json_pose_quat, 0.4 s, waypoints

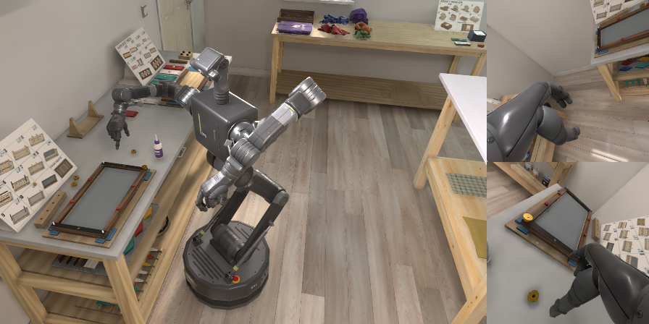R 333 -386 101, 0 0 -100, 77 64 0, 71, tips 15 -12 123, 16 106 124, 6 42 78, -10 40 66, -21 39 60. L 331 394 271, 0 0 -100, -95 30 0, 46, tips 15 -16 124, 24 -77 125, 6 -77 125, -10 -40 66, -22 -39 60. Base. Camera 798 1113 1119, -50 -61 -62, -78 63 1
{"right": {"position": [0.333, -0.386, 0.101], "rotation": [0.002, -0.426, -0.905, -0.001], "gripper": 0.071, "thumb": [0.015, -0.012, 0.123], "index": [0.016, 0.106, 0.124], "middle": [0.006, 0.042, 0.078], "ring": [-0.010, 0.040, 0.066], "little": [-0.021, 0.039, 0.060]}, "left": {"position": [0.331, 0.394, 0.271], "rotation": [0.002, 0.592, -0.806, 0.001], "gripper": 0.046, "thumb": [0.015, -0.016, 0.124], "index": [0.024, -0.077, 0.125], "middle": [0.006, -0.077, 0.125], "ring": [-0.010, -0.040, 0.066], "little": [-0.022, -0.039, 0.060]}, "base": [0.000, 0.000, 0.000]}

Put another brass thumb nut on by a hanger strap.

{"right": {"position": [0.323, -0.389, 0.100], "gripper": 0.055, "thumb": [0.015, 0.001, 0.124], "index": [0.015, 0.097, 0.125], "middle": [0.007, 0.044, 0.075], "ring": [-0.010, 0.040, 0.065], "little": [-0.021, 0.039, 0.059]}, "left": {"index": [0.024, -0.076, 0.125], "little": [-0.021, -0.039, 0.059]}}
